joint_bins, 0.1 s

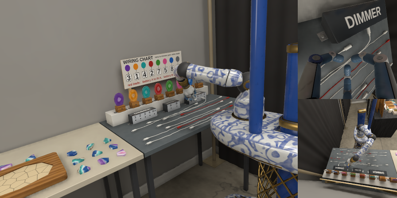R joints -29 75 -67 79 42 47 113, 633 -196 874, 7 -55 -83, -80 -53 28, 21, tips 0 -18 133, 16 9 132, -16 9 132. Torso joints 543. Base. Camera -491 943 1347, 81 -52 -26, -56 -82 -11

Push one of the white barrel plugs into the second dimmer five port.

131 126 134 131 130 117 115 35 128 132 128 125 127 128 131 127 128 128 128 128 128
